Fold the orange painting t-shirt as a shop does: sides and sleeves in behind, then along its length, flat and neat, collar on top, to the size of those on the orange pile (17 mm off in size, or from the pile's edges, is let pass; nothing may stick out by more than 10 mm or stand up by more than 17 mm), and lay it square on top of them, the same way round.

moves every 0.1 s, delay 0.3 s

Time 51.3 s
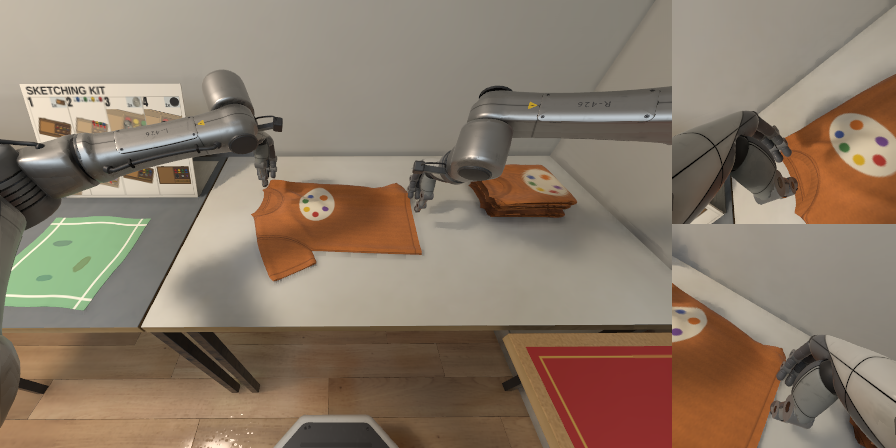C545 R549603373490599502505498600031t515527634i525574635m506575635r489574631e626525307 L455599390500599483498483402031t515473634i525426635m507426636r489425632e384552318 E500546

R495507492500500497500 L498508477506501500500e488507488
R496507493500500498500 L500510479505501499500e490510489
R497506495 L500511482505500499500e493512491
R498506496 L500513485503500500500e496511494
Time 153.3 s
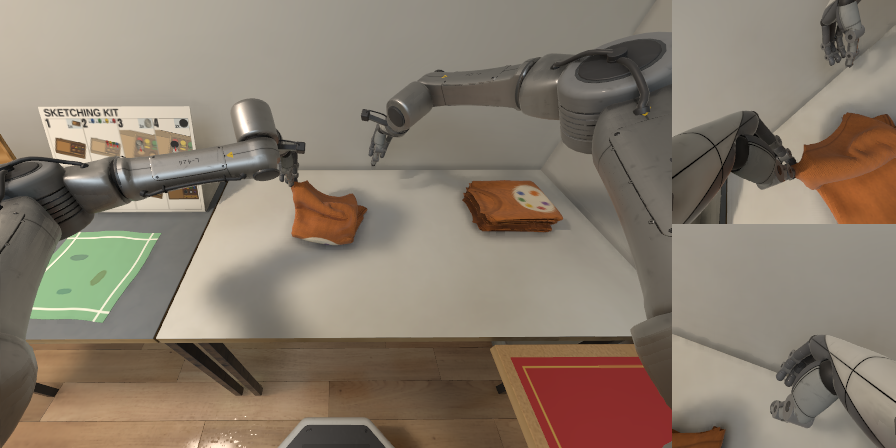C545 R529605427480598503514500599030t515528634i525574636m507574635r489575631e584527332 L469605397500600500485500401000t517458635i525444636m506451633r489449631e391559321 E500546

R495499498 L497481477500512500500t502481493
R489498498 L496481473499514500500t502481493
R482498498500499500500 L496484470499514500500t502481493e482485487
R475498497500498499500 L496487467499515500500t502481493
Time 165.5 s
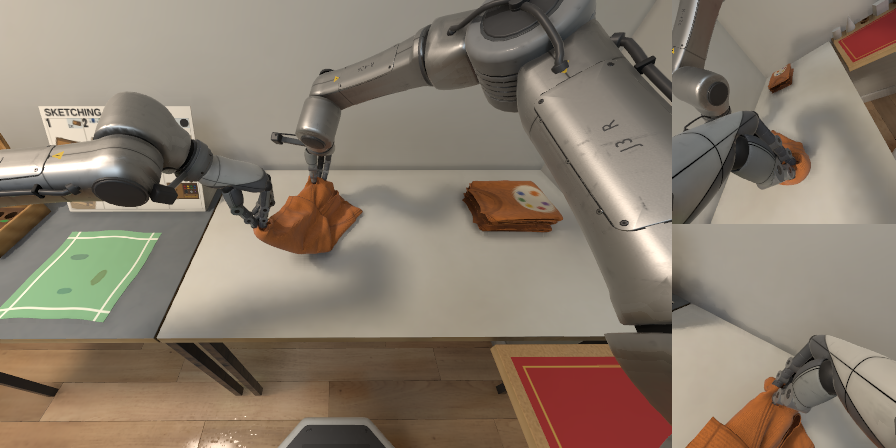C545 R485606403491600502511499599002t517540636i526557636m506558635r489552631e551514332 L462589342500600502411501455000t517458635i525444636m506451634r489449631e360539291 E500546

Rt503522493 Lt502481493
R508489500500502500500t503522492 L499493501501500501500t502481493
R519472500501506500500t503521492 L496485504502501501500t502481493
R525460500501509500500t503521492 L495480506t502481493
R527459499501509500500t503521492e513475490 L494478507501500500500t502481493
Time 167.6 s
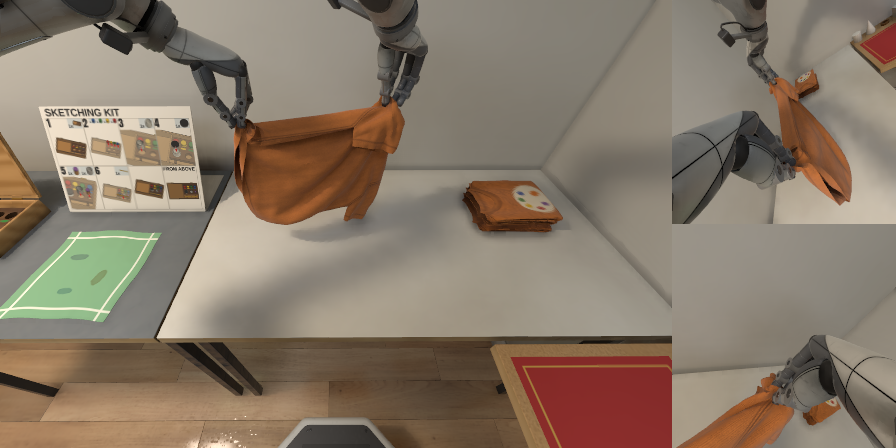C545 R529546391497599513568492573000t517541636i526557636m506557636r489552631e575474306 L453549376500599512409505458000t517458635i525444636m506451634r489449631e372525303 E500546

R506496493500504499500t502521493 L505491510t502481493
R503498495500503499500t502521493 L503494506t502481493m500502499
R502498496t502521493 L502496502501500500500t502481493
Rt502521492 Lt502481493
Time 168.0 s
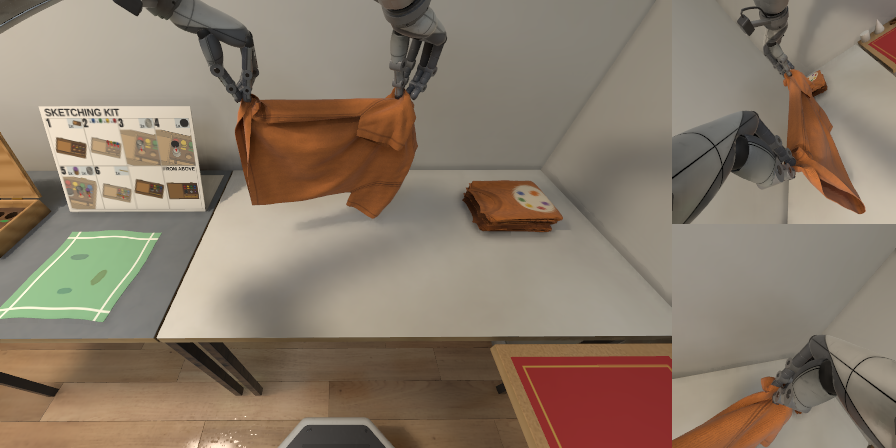C545 R533542386499599515575491565000t517541635i526557636m506557636r489552631e576471303 L456542384499599513409505458000t517458635i525444636m506451634r489449631e377523308 E500546

Rt502521492 Lt502481493
Rt502521492 Lt502481493
Rt502521492 L501499499t502481493
Rt502521492 Lt502481493
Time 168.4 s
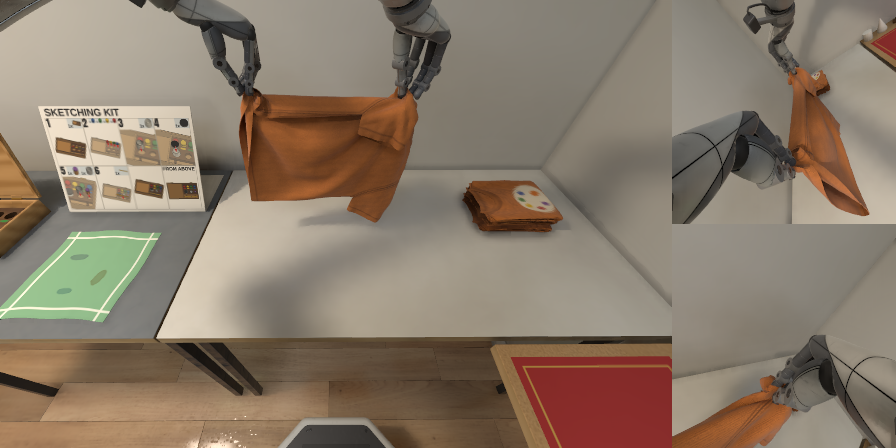C545 R534542385500599515576490564000t517541636i526557636m506557636r489552631e575471303 L456541385499599514409505458000t517458635i525444636m506451634r489449631e378523309 E500546

Rt502521492 Lt502481493
Rt502521493 Lt502481493
Rt502521493 Lt502481493
Rt502521493 Lt502481493
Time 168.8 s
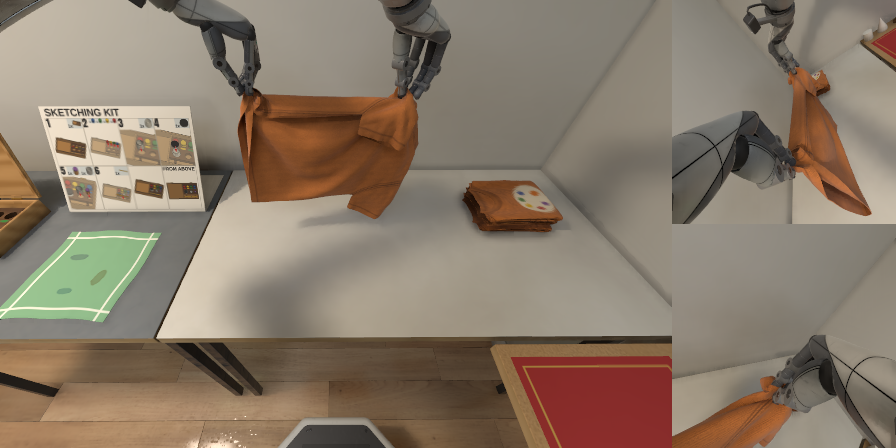C545 R534542386500599514576490564000t517541635i526557636m506557636r489552631e575471303 L456541385499599514409505458000t517458635i525444636m506451634r489449631e378523309 E500546

Rt502521492 Lt502481493
Rt502521492 Lt502481493
Rt502521492 Lt502481493
Rt502521492 Lt502481493
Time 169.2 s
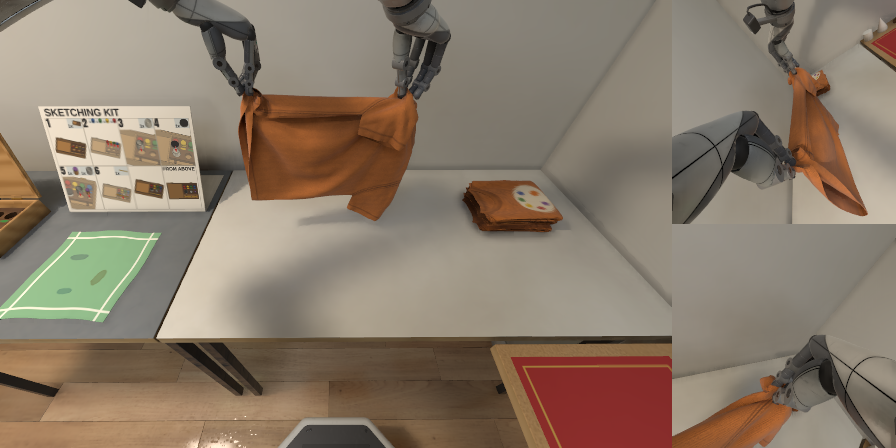C545 R534542386500599514576490564000t517541636i526557636m506557636r489552631e575471303 L456541385499599514409505458000t517458635i525444636m506451634r489449631e378523309 E500546

Rt502521492 Lt502481493
Rt502521492 Lt502481493
Rt502521493 Lt502481493
Rt502521493 Lt502481493
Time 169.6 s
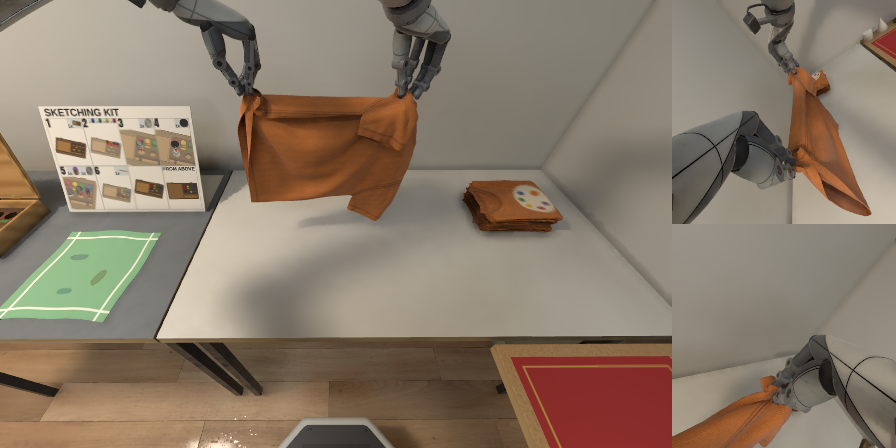C545 R534542386500599514576490564000t517541635i526557636m506557636r489552631e575471303 L456541385499599514409505458000t517458635i525444636m506451634r489449631e378523309 E500546

Rt502521492 Lt502481493
Rt502521492 Lt502481493
Rt502521492 Lt502481493
Rt502521492 Lt502481493
Rt502521492 Lt502481493
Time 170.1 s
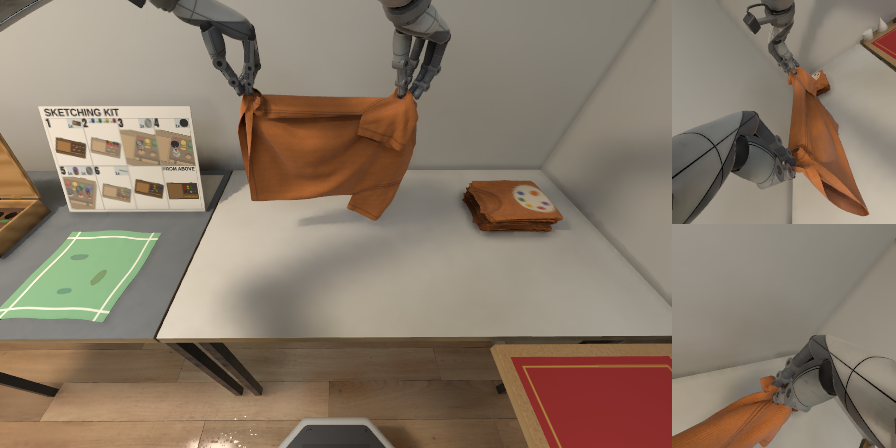C545 R534542386500599514576490564000t517541636i526557636m506557636r489552631e575471303 L456541385499599514409505458000t517458635i525444636m506451634r489449631e378523309 E500546

Rt502521492 Lt502481493
Rt502521493 Lt502481493
Rt502521493 Lt502481493
R501499500t502521493 L501499500t502481493
R500499503500500501500t502521492 L500499503t502481493
R500498507t502521492 L499498507501499499500t502481493
R501497511501500500500t502521492 L500496512502500499500t502481493
R501496516503500500500t502521492 L500495516503500500500t502481493
R501495521504500500500t502521492 L501494521503500501500t502481493e513497510
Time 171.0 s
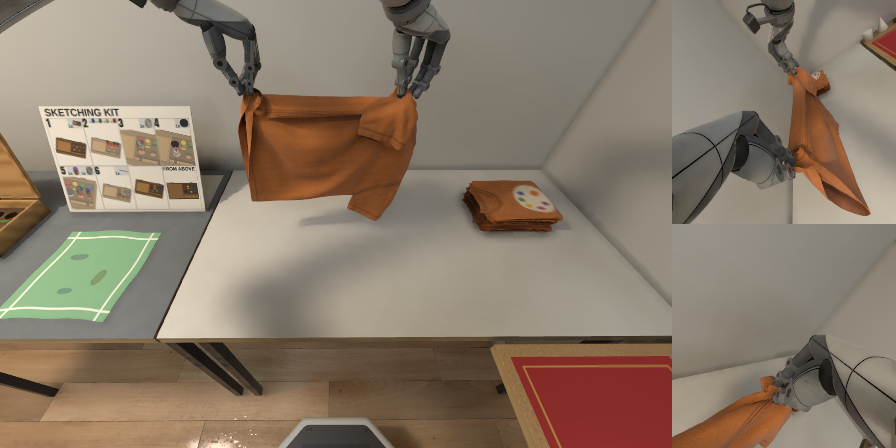C545 R533541387500599514576491564000t517541636i526557636m506557636r489552631e575472304 L456541387500599514409506458000t517458635i525444636m506451634r489449631e378523310 E500546

R501494526504500500500t502521492 L501494526504501501500t502481493
R501494532505500500500t502521493 L501494532505501500500t502481493
R501495536506500500500t502521493 L501495536506501500500t502481493
R501497538506500500500t502521492 L501496538506501501500t502481493
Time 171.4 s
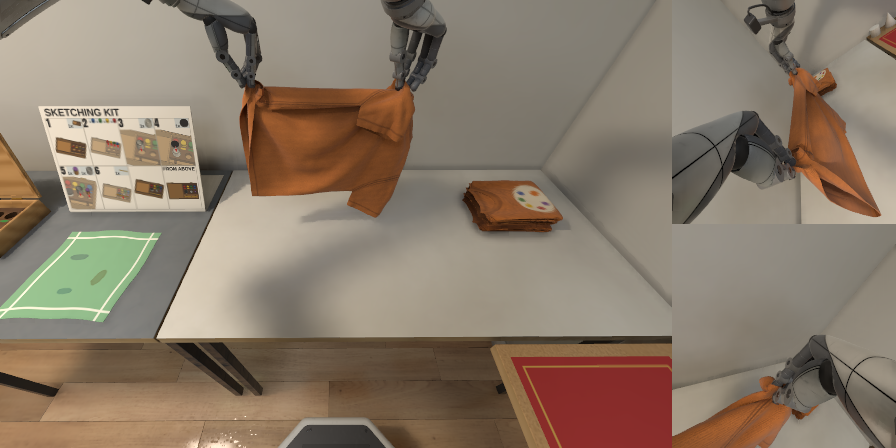C545 R533540396500598518576489564000t517541635i526557636m506557636r489552631e572475308 L456539395500598518409508459000t517458635i525444636m506451634r489449631e383523314 E500546

R501498538506500500500t502521492 L501498538506500501500t502481493
R501499538506500500500t502521492 L501499538506500500500t502481493
R501500537507500500500t502521492 L501499538506501500500t502481493
R501501538507500500500t502521492 L501500538507501501500t502481493
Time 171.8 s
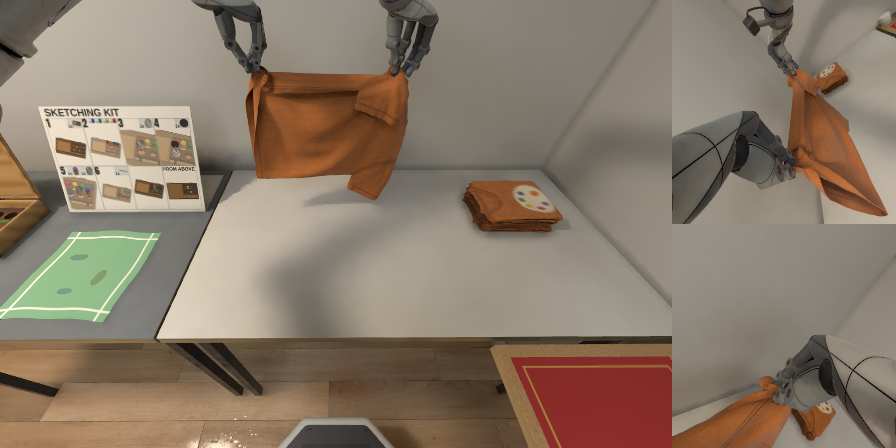C545 R533538412500597524577484562000t517542636i526557636m506557636r489552631e566482315 L456538412500597525408510461000t517458635i525444636m506451634r489449631e394524321 E500546

R501507535506500500500t502521492 L501506534506500501500t502481493
R501518528t502521493 L501517527503500501500t502481493
R501527515t502521493 L501526515502501501500t502481493e519509509
R501532499t502521492e499511506 L501532499t502481493
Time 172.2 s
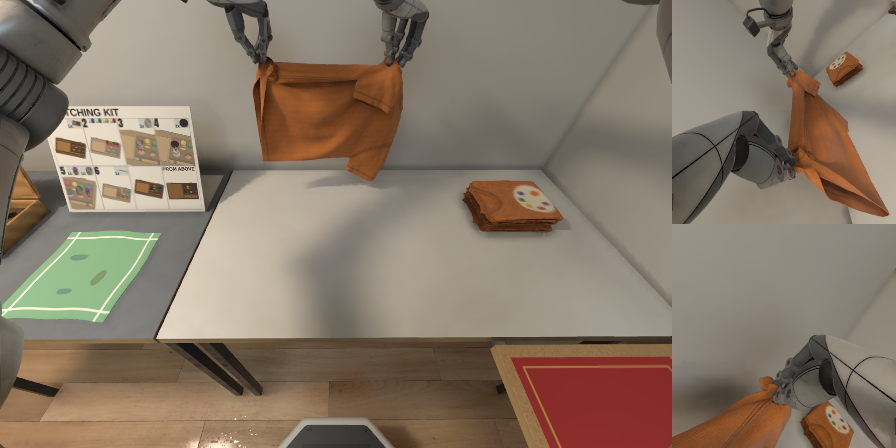C545 R533539427500595531577480561000t517541635i526557636m506557636r489552631e560490321 L456538427501595532408513463000t517458635i525444636m506451634r489449631e405524327 E500546

R500532484t502521492e506500500 L500533485501503502500t502481493
R499530475t502521492e509495496 L499531475501507503500t502481493
R500529472t502520492 L500529471500509503500t502481493
R502529471t502520492 L501529470500511504500t502481493
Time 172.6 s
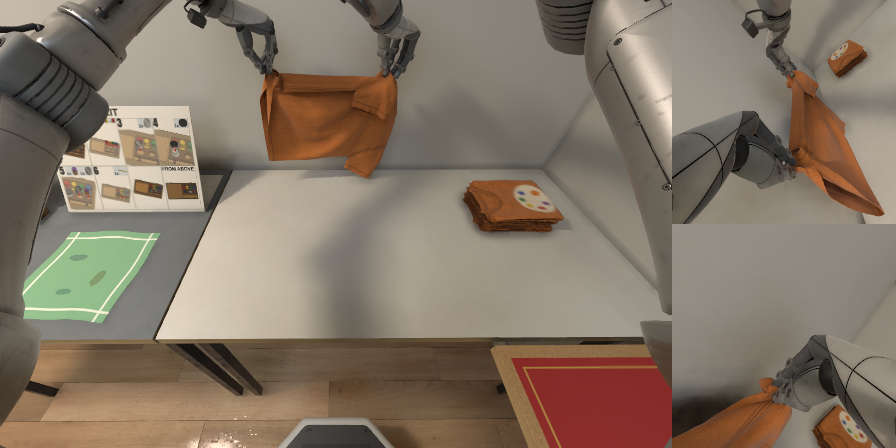C546 R533552434500594533577478561000t517542636i526557636m506557636r489552631e558496324 L456551434500594534407513465000t517458635i525444636m506451634r489449631e406530328 E500546

R501528471498500501500t502521492e512501500 L501529471499512504500t502481493
R501527470497500501500t502521493e513505502 L501528471497511503500t502481493
R501527470496500500500t502521493 L501527470495511503500t502482493
R501526470495500500500t502521493 L501527469495512504500t502482493
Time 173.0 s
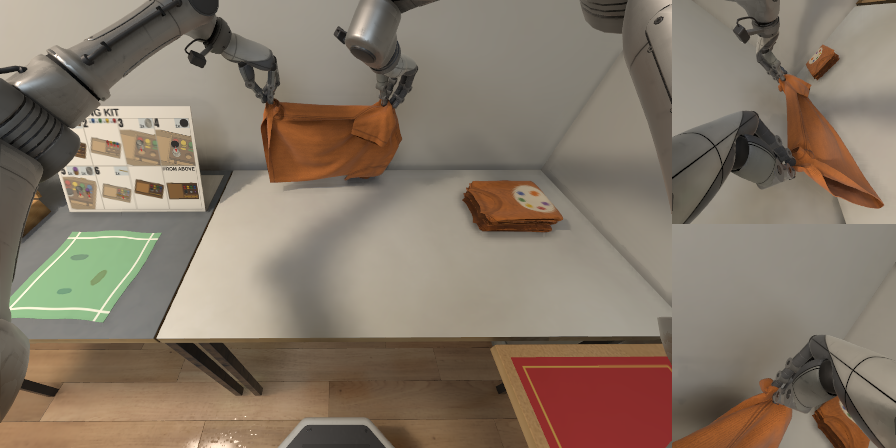C545 R533565423500594535576478561000t517541635i526557636m506557636r489552631e563493323 L456564423499594535403507479000t517458635i525444636m506451634r489449631e395538324 E500546

R501526469495500500500t502521492 L500526469495512504500t502482493
R501526469495500500500t502521492 L500526469495511503500t502482493e492510495
R501526470495500500500t502521492 L501526470495511503500t502482493
R501526470495501500500t502520492 L501526469495512503500t502482493
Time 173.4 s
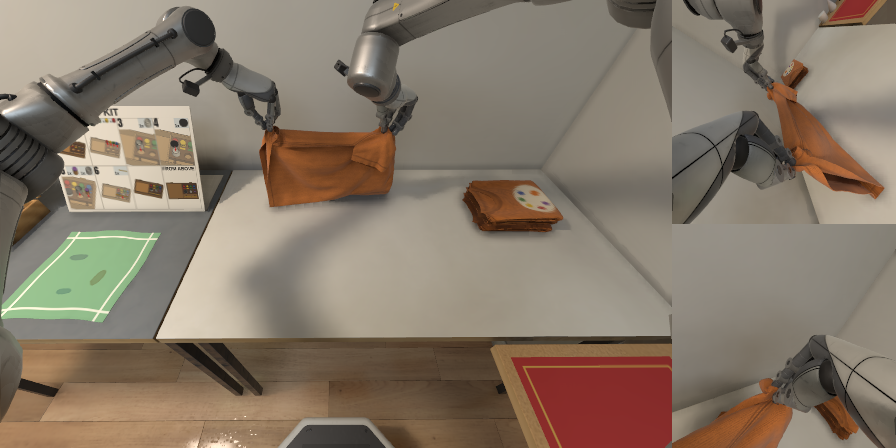C545 R533577410499596530576481562000t517542636i526557636m506557636r489552631e566492322 L456577410500595530400501495000t517458635i525444636m506451634r489449631e389544321 E500546

R501526470495501500500t502520493 L501526469495512503500t502482493
R501526469495500500500t502521493 L500526469495511503500t502482493
R501525469495500500500t502521493 L501526469495511503500t502482493
R501525469495500500500t502521493 L501525469495512502500t502482493
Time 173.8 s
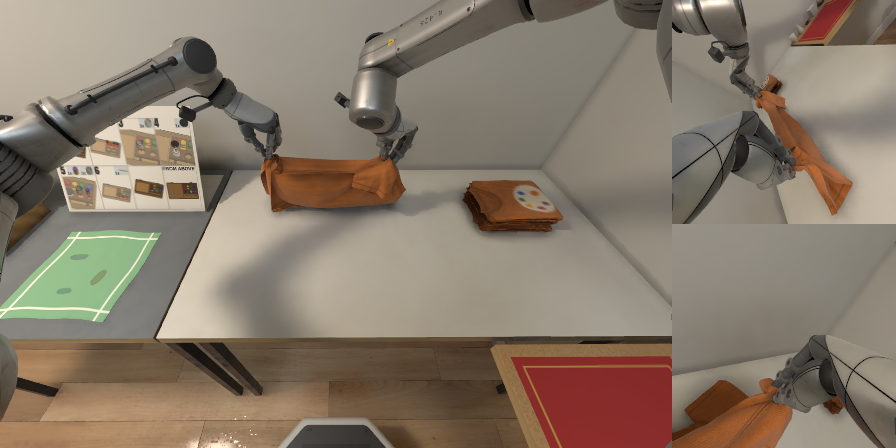C545 R533588399499597524577485562000t517542635i526557636m506557636r489552631e567493322 L456587399500597525401497510000t517457635i525444636m506451634r489449631e385547319 E500546

R501525469495500500500t502521492 L501525469495512502500t502482493e497509497
R501525469495500500500t502521492e494508506 L501525469495512502500t502482493
R501525469495500499500t502521492 L501525469495510502500t502482493
R501525468496500499500t502520492 L500525469495507501500t502482493
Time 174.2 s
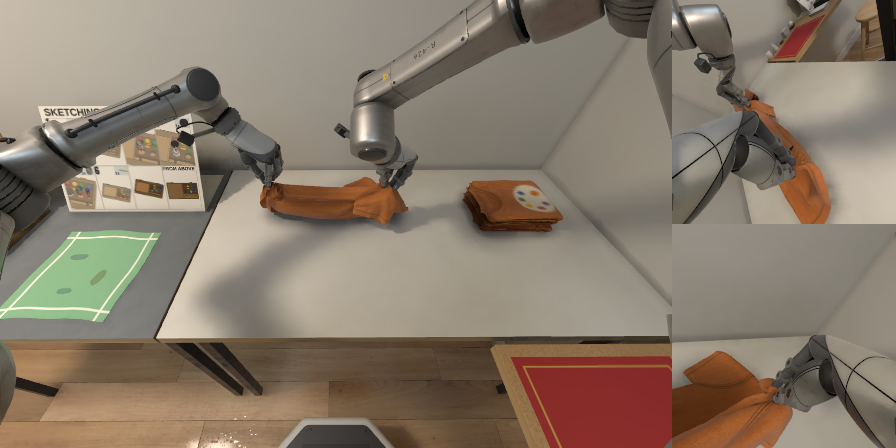C545 R533601383499599517576490564000t517542636i526557636m506557636r489552631e567495324 L456600384500598518405495530000t517457635i525444636m506451634r489449631e381553315 E500546

R501525468496500500500t502520492 L500525469496505500500t502482493
R501524468495500500500t502521493 L501524468496503500500t502482493
R500523468495500500500t502521493 L501523467495503501500t502482493
R500522467496500500500t502521493 L501521468495503501500t502482493
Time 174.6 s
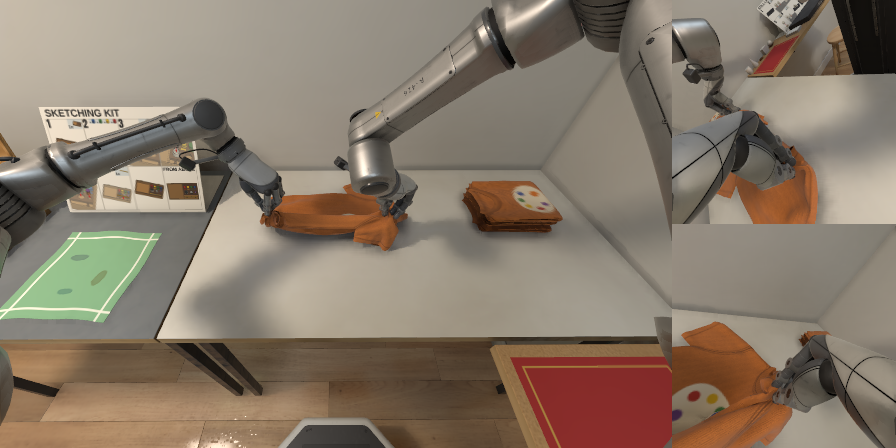C545 R533613370500599511576493564000t517541635i526557636m506557636r489552631e564499326 L456613370500599511410495543000t517457635i525444636m506452633r489449631e378558312 E500546

R501519469496500500500t502520492 L501519469496502500500t502482493
R501515472496500500500t502520492 L501516472497502500500t502482493
R501511476497500500500t502520492e494508503 L501512476497502500500t502482493
R501509480497500500500t502521493e494506502 L501508481497502500500t502482493
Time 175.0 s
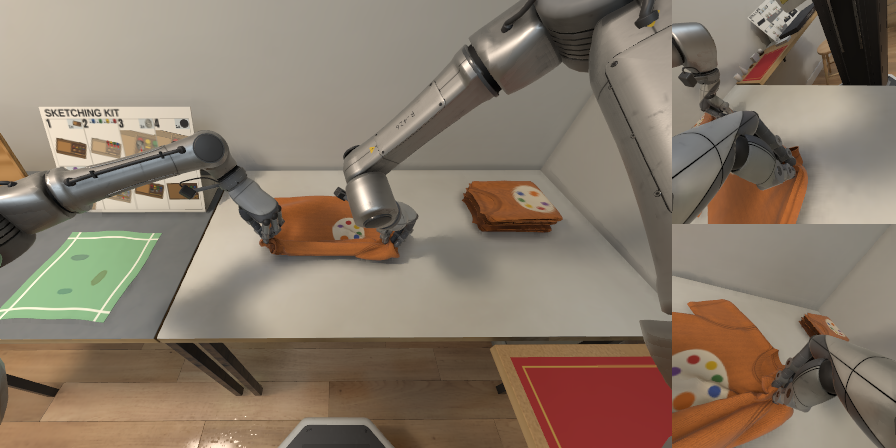C545 R533623356500600505576497565000t517542636i526557636m506557636r489552631e562504329 L456623356500600505412498547000t517457635i525444636m506452633r489449631e374563307 E500546

R501506485t502521493 L500506485t502482493
R501503490t502521493 L501503490t502482493
R501502494499501500500t502520493 L501501494499500500500t502482494
Rt502520492 L501500497t502482494
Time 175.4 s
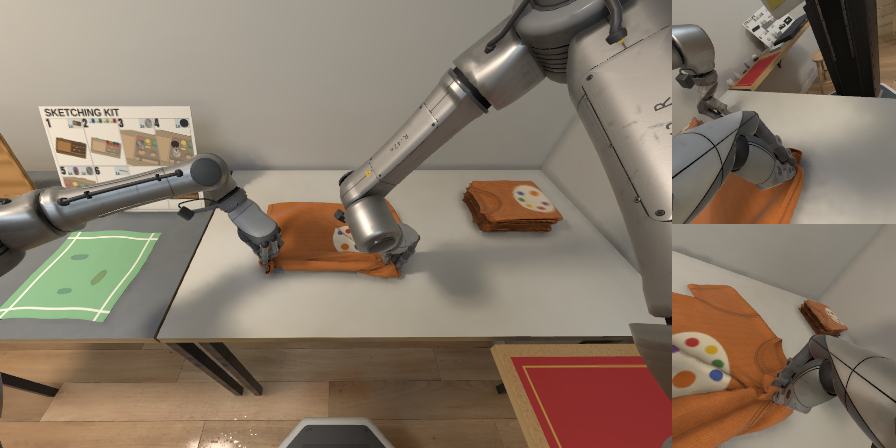C545 R533627347500600501576499565000t517542635i526557636m506557635r489552631e560506330 L456627347500600501413499549000t517457635i525444636m506452633r489449631e372565305 E500546

Rt502520492 Lt502482494
Rt502520492 Lt502482493
Rt502520493 Lt502482494
Rt502520493 Lt502482494
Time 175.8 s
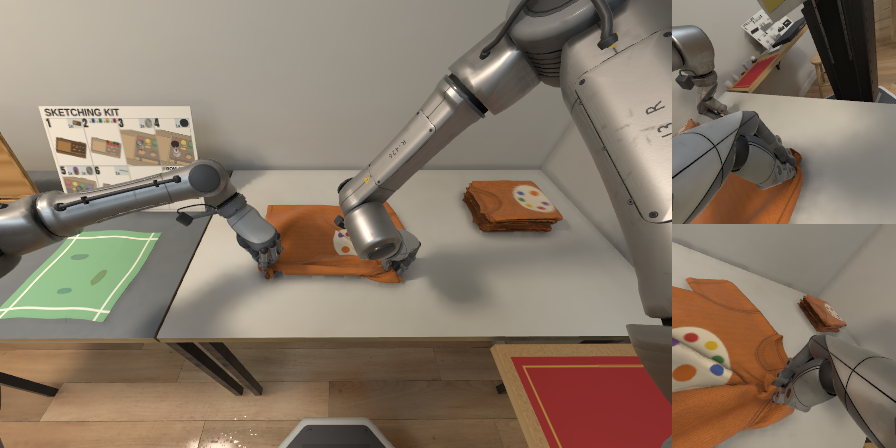C545 R533629344500600500577500564000t517542635i526557636m506557635r489552631e559507330 L456629345500600500413500549000t517457635i525443636m506452633r489449631e371565304 E500546

Rt502520493 Lt502482494
Rt502521493 Lt502483493
Rt502518494i497489496m500497498r500501501 Lt501485494i498512496m501500500r500498500
Rt500506497i498499499m500504499r500509501 Lt500496497i499501499m501491502r500490501
Rt498492499i499512500m500513500r500515501 Lt498510499i499488499m500483502r500485501
Rt498486499i500516499m500515500r500517500 Lt497516500i499482500m501480502r500483500
Rt497484499i499517498m500513500r500510499 Lt497517500i500480499m500485500r500490499
Rt499491500i499509499m500506500r500509499 Lt499509500i500490499m500490500r500491500
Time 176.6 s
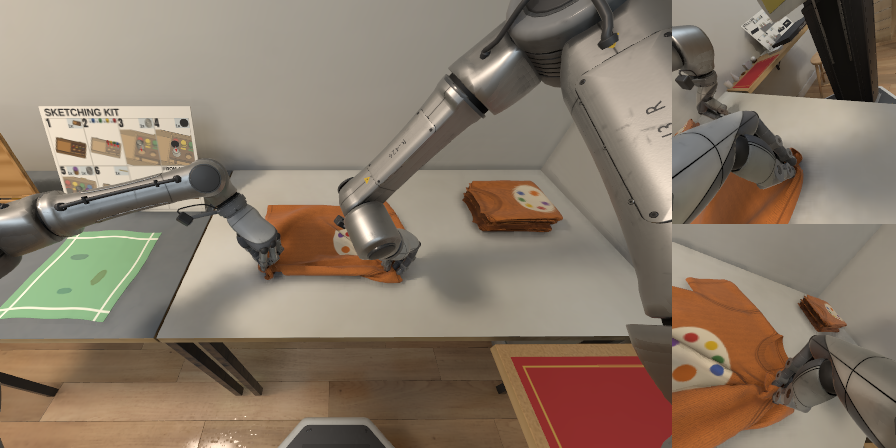C545 R533629344500600500577500564002t517541635i526559637m506560635r489557632e559507330 L456629345500600500413500549000t517457634i525444636m507447634r489443632e371565304 E500546

Ri499503500 Li500498499
hold
Rt500501500i500499500 Li500501500r500499500
hold
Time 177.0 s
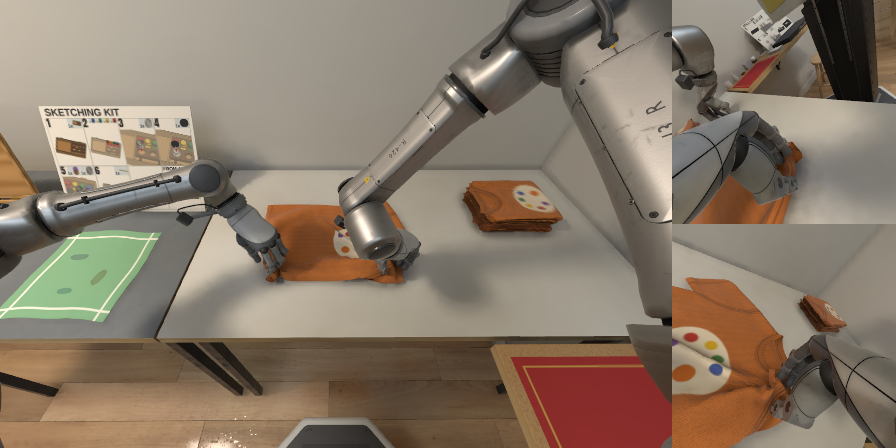C545 R533629344500600499577500564032t515527634i525575635m506574635r489571631e559507330 L456629345500600500413500549030t515473634i525424636m507429635r489429631e371565304 E500546

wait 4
R501498499 L501498499
R501496499500499501500 L501496499500499500500
R501493500500498501500 L501493500500496500500e499495500
R501489500501496500500 L501489500500492500500e496490498
R501485501501495500500 L500484501499489500500e495492496
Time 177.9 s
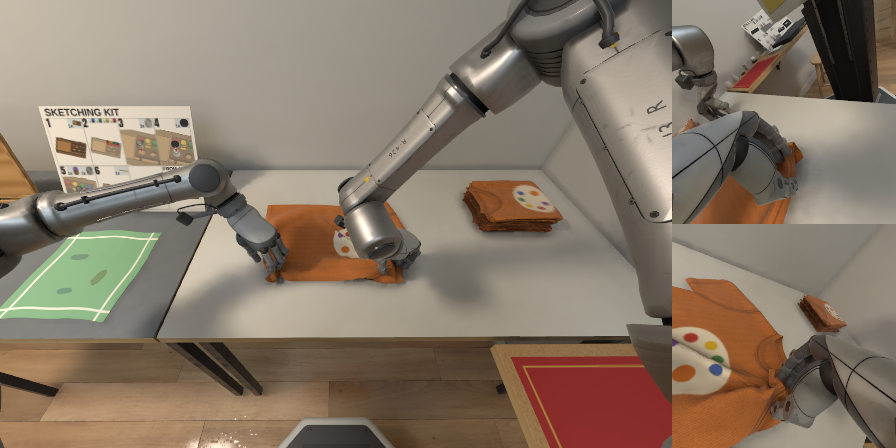C545 R533628344500600499576501565031t515527634i524574635m506574635r489575631e560506330 L456628345500600500413500549031t515473634i525426635m507426635r489426632e371565304 E500546

R501482503500494501500 L499481504499486499500e493491494
R502480506500493501500 L500480507499483499500
R503481509501492501500 L500480509499482500500
R503482512501493501500 L499482511499482499500
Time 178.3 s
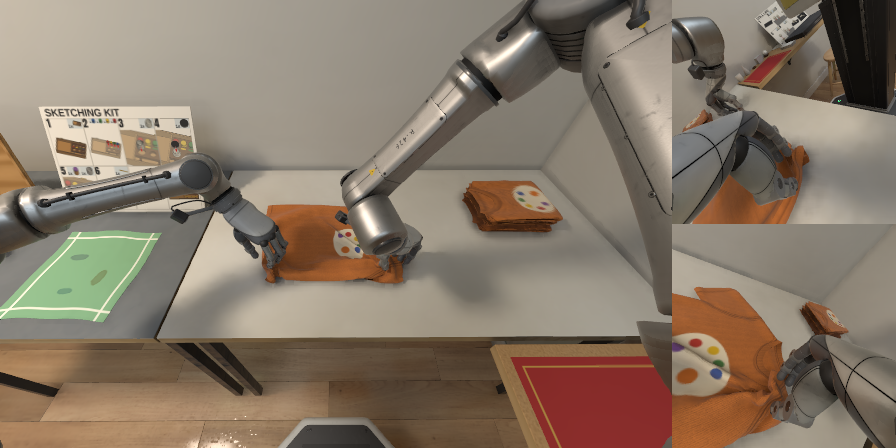C545 R533623345499600500572500569031t515527634i524574635m506574635r489575631e561503328 L456623345500600499407501537031t515473634i525426635m507426635r489425632e369562302 E500546

R503484513500493501500 L499484513500483499500
R503486515500492501500 L498486515500483500500
R504488517501493501500 L498487516499482499500
R504489517501493501500 L499489517499482499500
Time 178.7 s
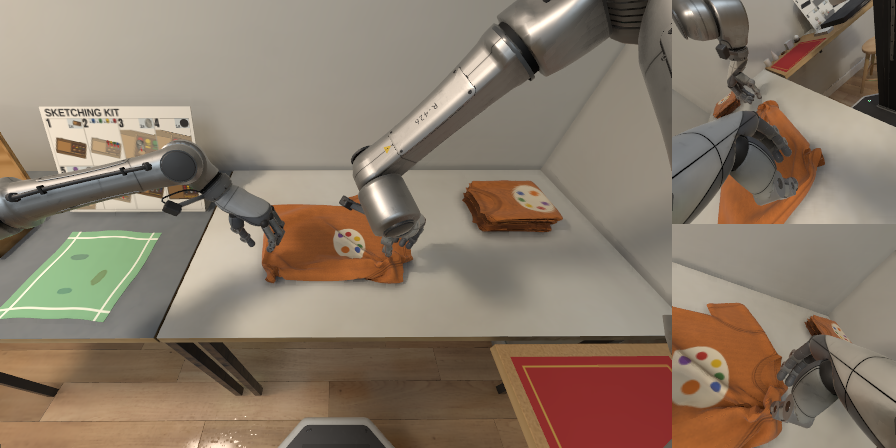C545 R534615350498600500564501577031t515527634i524574635m506574635r489575631e567495324 L455615350502600498401502511031t515473634i525426635m507426635r489425632e366557299 E500546

R503490518501492501500 L498490519500483500500
R503491520501492502500e521505498 L498491520500483500500
R504493520501493502500e524509500 L498493520500482499500
R505495521501493501500e519508500 L498494520500482499500
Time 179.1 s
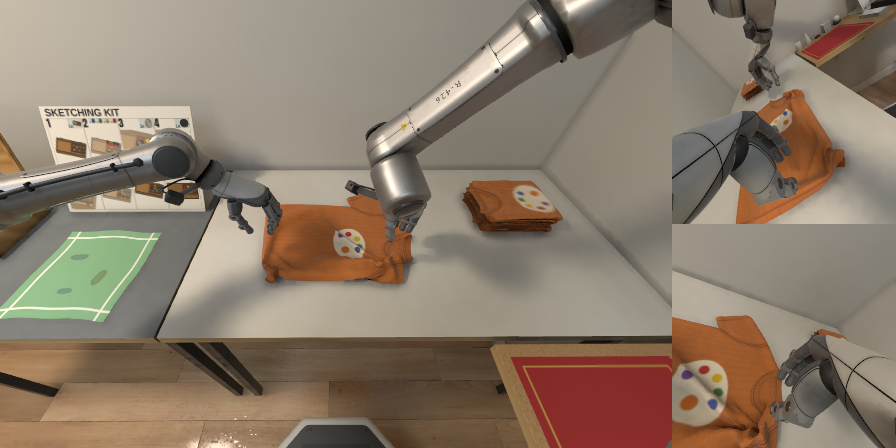C545 R535610358497600500555501584031t515527634i524574635m506574635r489575631e573492321 L454610358503600497401503484031t515473634i525426635m507426635r489425632e365554298 E500546

R504495521501493501500e513506500 L497495521500483500500
R503496521501493502500e511505500 L497496521500483500500
R504497521501492501500 L498497520500482499500
R504498520501492501500 L498498520500482500500
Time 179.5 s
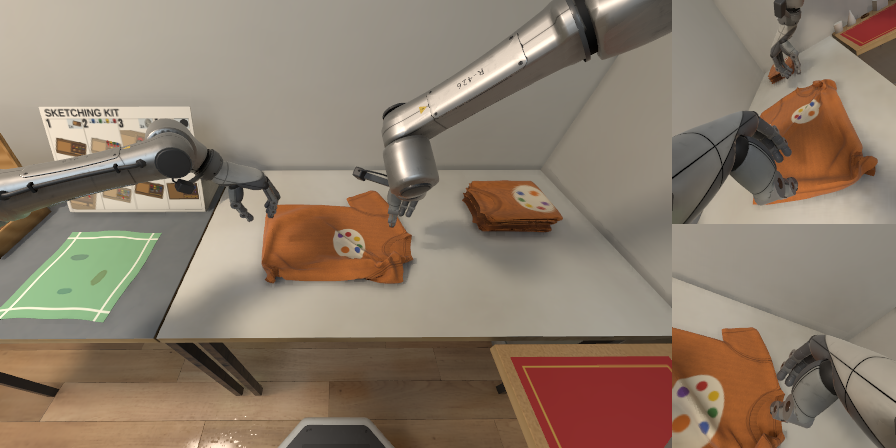C545 R536607368495600501544502590031t515527634i524574635m506574635r489575631e583494320 L453607369505600497411503455031t515473634i525426635m507426635r489425632e365553299 E500546

R504499520501493502500 L498499520500483500500
R504500519501493502500 L498499519500483500500
R504500518501493501500 L498501517499482500500
R503500517502492501500 L498502516499482500500e508506509
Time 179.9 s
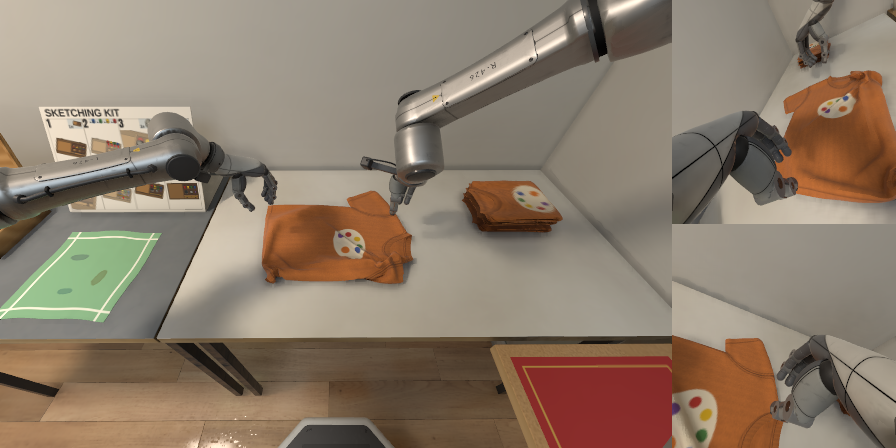C545 R537607377494600500534502594031t515527634i524574635m506574635r489575631e586496320 L452607377506600497424503435031t515473634i525426635m507426635r489425632e366554300 E500546

R503501516502492501500 L499502515500483500500e507507507
R503502514501493501500 L499502514500483500500e507508507
R503502512501493502500 L499503512500482500500
R502503510501493502500 L499503509500482500500
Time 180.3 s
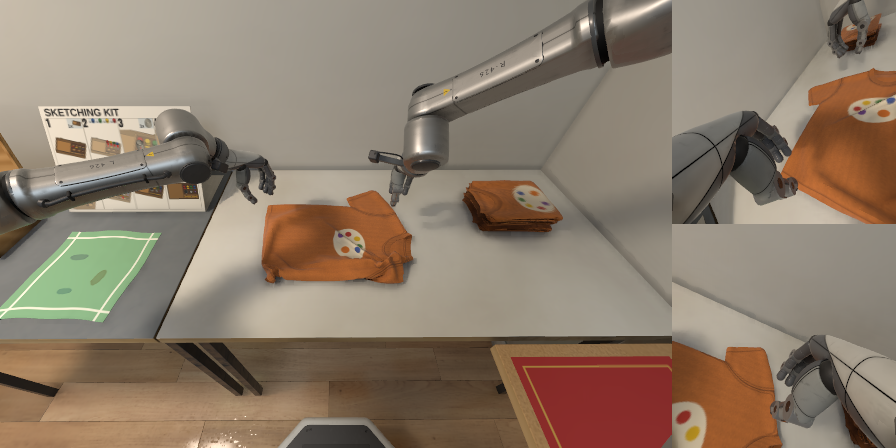C545 R539608386492600501521501598031t515527634i524574635m506574635r489575631e590500321 L450607386508600497446502416031t515473634i525426635m507426635r489425632e369556303 E500546

R502503508501493501500 L499503507500483500500
R502503505501492501500 L500504505500483500500
R501502502501492502500e504506502 L500502502499482499500
R501502501501494501500 L501501500499484500500
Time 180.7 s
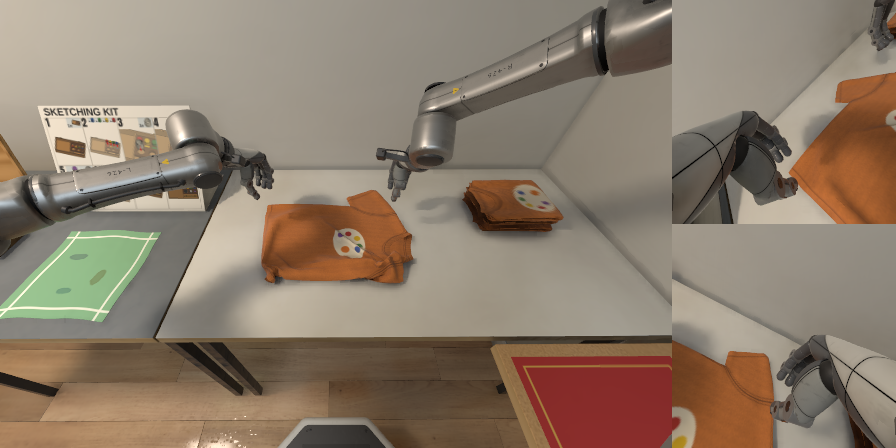C545 R539609391491600500511501599031t515527634i524574635m506574635r489575631e593503321 L449609391509600498471501404031t515473634i525426635m507426635r489425632e372560306 E500546

R501501499501496501500 L501501499500489500500
R501501498500497501500 L500501499500493500500
hold
R500499499
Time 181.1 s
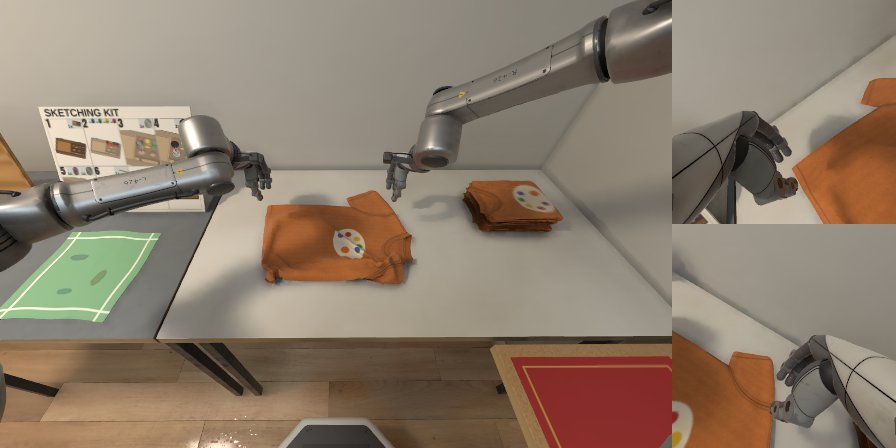C545 R539610392489599500501500600031t515527634i524574635m506574635r489575631e595505321 L450610392511599499494500400031t515473634i525426635m507426635r489425632e374564308 E500546

hold
hold
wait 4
R500502496 L502501497
R500505493 L504504495
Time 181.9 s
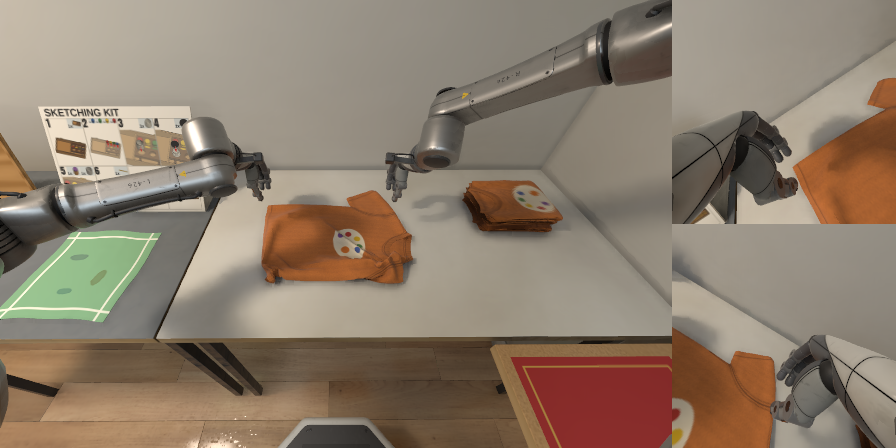C545 R539610392489599500500500600031t515527634i524574635m506574635r489575631e595505321 L449610392511599499496500400031t515473634i525426635m507426635r489425632e375564308 E500546

R501509490 L505509492
R502513487500501500500 L507513490500499500500
R503519484 L508518489
R503523484500501499500 L508522489
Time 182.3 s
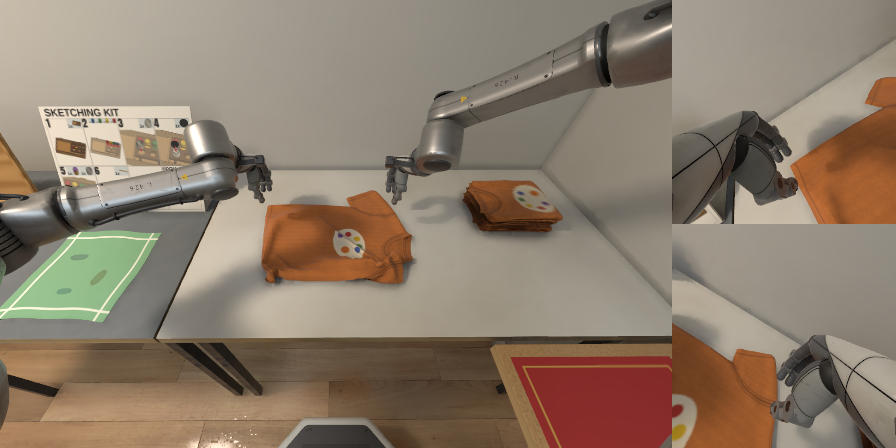C545 R539613390489599500500500600031t515527634i524574635m506574635r489575631e595505321 L451613390511599499496500400031t515473634i525426635m507426635r489425632e375566307 E500546

R502524487500502499500 L507525490500499500500
R501525489 L505525492
R501523492500501500500 L503523495
R501519495 L502519496
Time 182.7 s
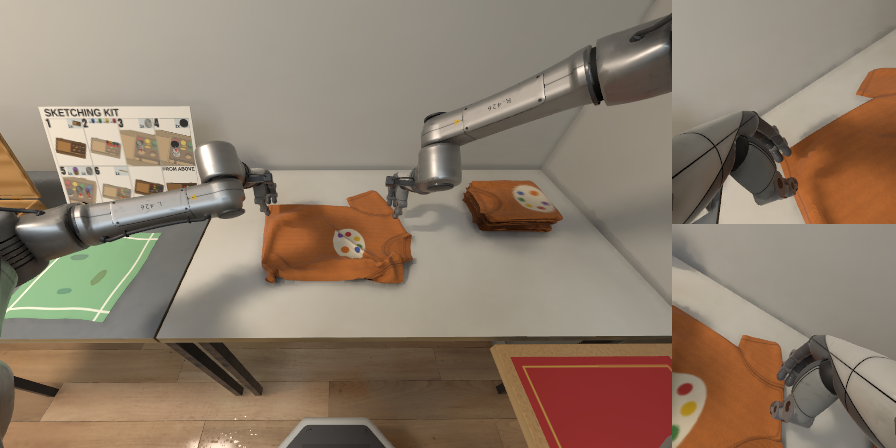C545 R540622384490599500502500600031t515527634i524574635m506574635r489575631e596511323 L454622386511599499498500400031t515473634i525426635m507426635r489425632e376572306 E500546

R501514497 L501513497e503507500
R501508498 L501508499e503503501
R500503499 L501503499501499500500
L500500499
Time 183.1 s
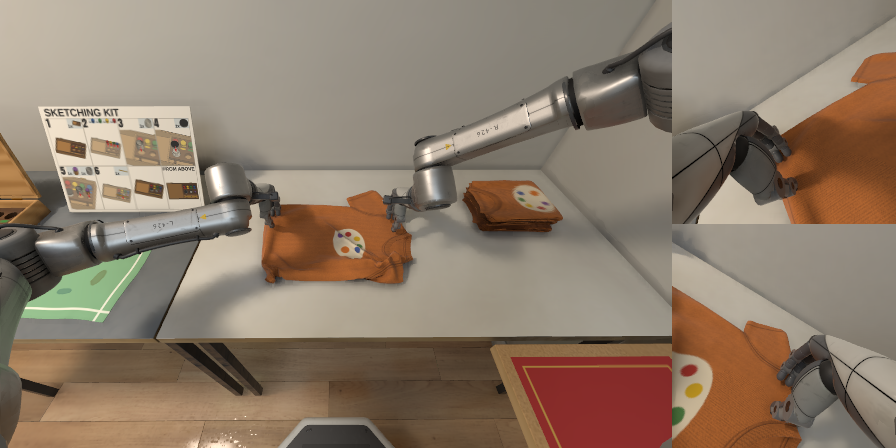C545 R541631382490599500503500600031t515527634i524574635m506574635r489575631e597516325 L455630384511599499498499400031t515473634i525426635m507426635r489425632e377577305 E500546

hold
hold
hold
hold
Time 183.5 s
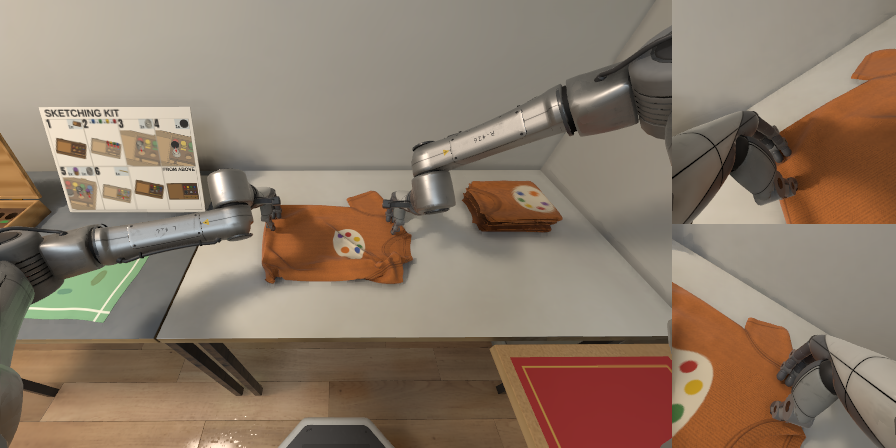C545 R541632382490599500503500600031t515527634i524574635m506574635r489575631e597519326 L455632385511599500499500400031t515473634i525426635m507426635r489425632e377579305 E500546

hold
hold
L500499499
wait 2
L500499499
hold
R500501499 L500500499
R500502499 L500501499
R500502498
R500502498 L501500499
R500503499500501500500 L501500499
L500501499
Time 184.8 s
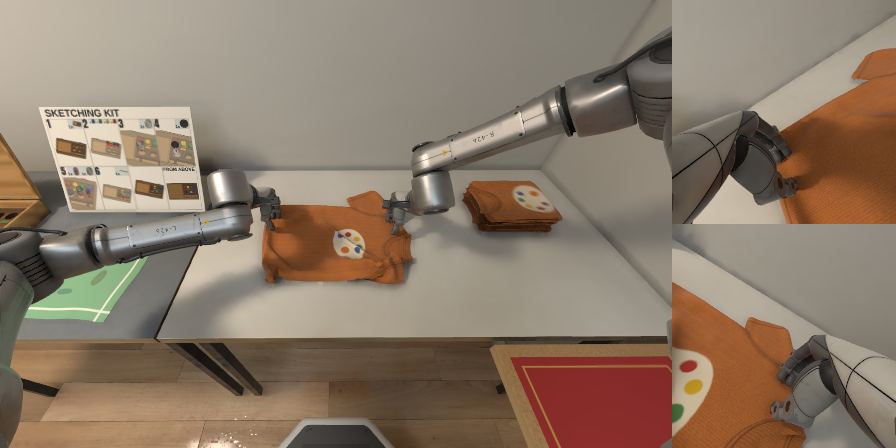C545 R541633382490599500503500600031t515527634i524574635m506574635r489575631e597519326 L455633385511599500499500400031t515473634i525426635m507426635r489425632e377579305 E500546

R501502498m500501501
hold
L501500499
Rm500501502 L501501499m500499500
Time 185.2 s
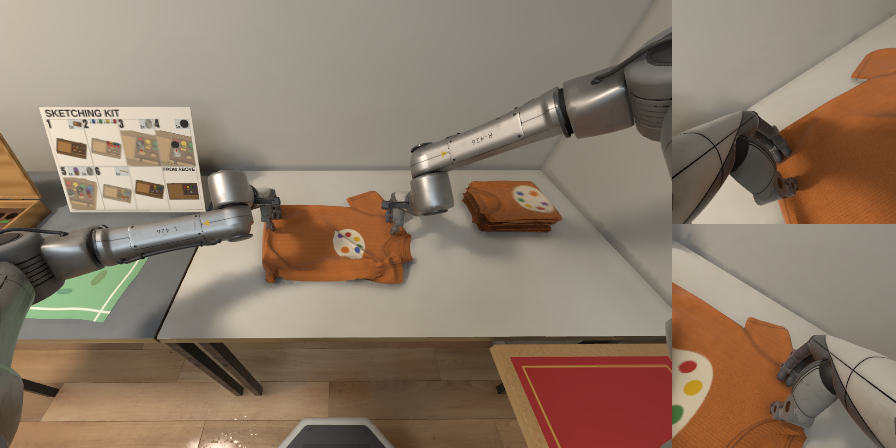C545 R541633383490599501504500600031t515527634i524574635m506573634r489575631e597520326 L455633385511599500499500400031t515473634i525426635m507426635r489425632e377579305 E500546

R500503498
Rm500502502
hold
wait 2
R501503498t501503500i500498500m500497500r500497500 L501501500t500498500i500503500m500502500r500504500
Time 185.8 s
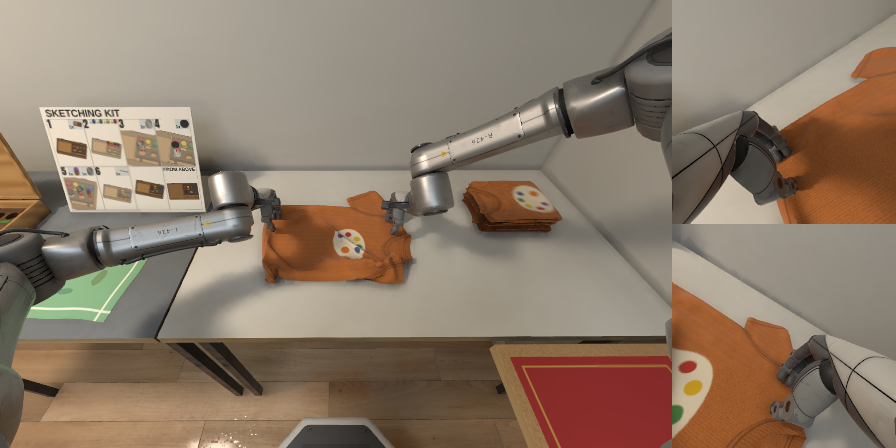C545 R541633383490599501504499600031t515527634i524574635m506573635r489575631e597520327 L455633385511599500499500400031t515473634i525426635m507426635r489425632e377579305 E500546

Rt501505500i500497500m500495500r500496500 Lt501496500i500505500m500504500r500506500
Ri500497500r500496500 Lr500506500
R500502498t501504500i500497500m500496500r500496500 Lt501496500i500505500m500504501r500506500
Rt501504500i500497500m500497501r500496500 Li500505500m500503501r500506500
Rt501504500i500497500m500497501r500496500 Lt500497500i500505500m500504500r500506500
Rt501504500i500497500m500497501r500496500 Lt501497500i500505500m500504500r500506500
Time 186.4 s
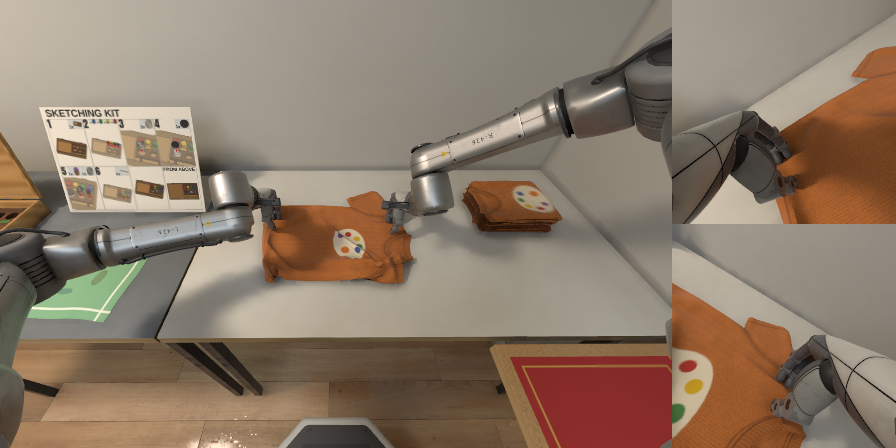C545 R541633383490599501504499600023t515531634i524571635m506568635r489570631e597520327 L455634385511599500499500400024t515470634i525430635m507430635r489432632e377580305 E500546

R501503499t501504500i500497500m500496500r500496500 Lt501496500i500505500m500504500r500506500
Rt501504500i500497500m500496500r500496500 Li500505500m500504501r500506499
R500502498t501504500i500497500m500497501r500496500 Lt501496501i500506500m500504501r500506499
Rt501504500i500497500m500497501r500496500 L500501499t501496501i500506500m500504501r500506500
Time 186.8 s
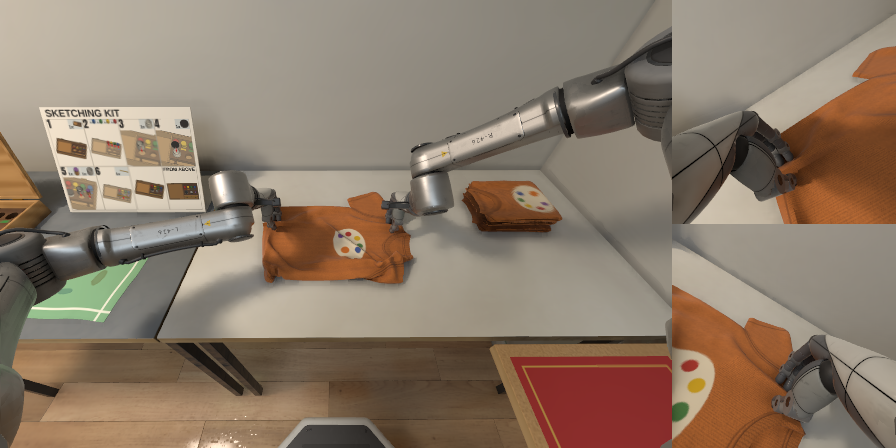C545 R541633382490599501503500600015t516535634i524568635m506564635r489566631e597520327 L455634385510599500499500400016t516468634i525435636m507435635r489438632e378580305 E500546

Rt501504500i500497500m500497501r500496500 Lt501495500i500506499m500505500r500505500
Rt501505500i500496501m500496501r500496500 Lt501492499i500507499m500505500
R501503499t501505500m500496501r500496500 L500501499t501492499m500505500
Rt501506500i500495500m500496501r500496500 Lm500505500
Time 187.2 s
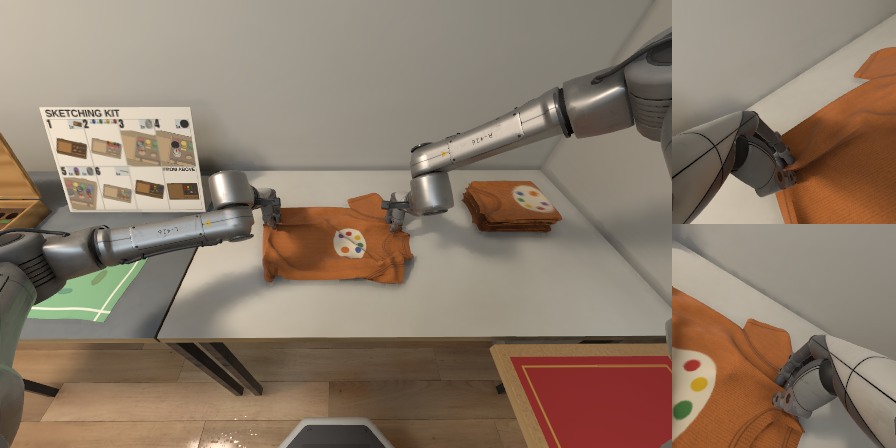C545 R540633383490599501503500600006t517539634i524564635m506559635r489561631e597520327 L455633385511599500499500400007t516464635i525442636m507440635r489446631e377579305 E500546

R501503498t501504499i500493499m500501500r500496500 Lt501496499i499502499m500503499
R501503498t501503499i500493499r500496500 Lt501489497i498505498m499503498
Ri500492499 Lt502483495i497508497m499505498
Rt501507498i499497499m500499500 Lt503479493i497511496m499506498
